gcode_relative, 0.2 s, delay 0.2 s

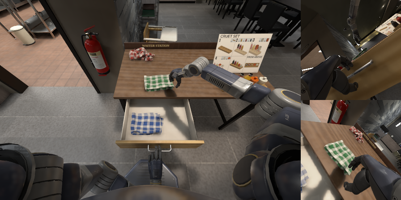R 614 -160 932, 0 0 -100, 91 41 0, 46, tips 15 17 124, 24 77 125, 6 77 125, -10 40 66, -21 39 60. L 229 -45 731, 84 -1 -54, -54 0 -84, 50, tips 15 -16 124, 24 -83 126, 6 -79 126, -9 -40 66, -21 -39 60. Base. Head 0 54. Camera 106 -2 1452, 58 0 -81, 0 -100 0

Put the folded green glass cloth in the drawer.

T1 G91 G1 X3.6 Y0.9 Z-1.7 A0.0 B0.1 C0.5 S45.7
T2 G91 G1 X-2.5 Y1.7 Z27.1 A0.0 B2.5 C-1.4 S46.7
T2 M100 (middle) -0.2 1.1 0.1
